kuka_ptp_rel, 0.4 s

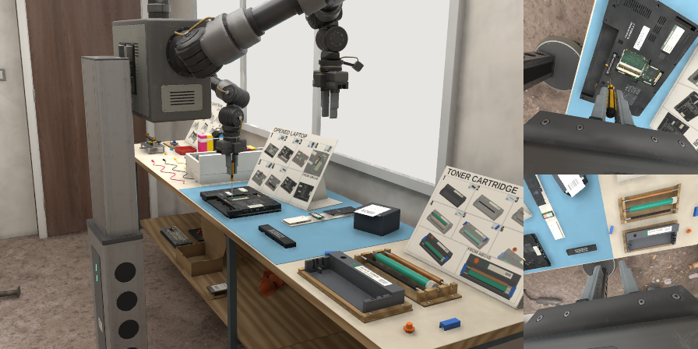R joints 128 40 -124 123 -69 20 -12, 449 -290 1242, 0 0 -100, -1 -100 0, 30. L joints 73 42 -105 113 -70 -21 75, 411 279 956, 0 0 -100, 99 12 0, 14. Torso joints 930. Base. Camera -498 -1609 1457, 47 85 -24, 88 -48 0

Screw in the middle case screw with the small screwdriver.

R: PTP_REL {A1 -0.07, A2 0.01, A3 -0.03, A4 0.01, A5 0.03, A6 -0.08, A7 0.00}
L: PTP_REL {A1 -1.50, A2 0.05, A3 2.16, A4 -0.72, A5 -1.42, A6 -0.52, A7 46.34}
L: GRIP(0.0)
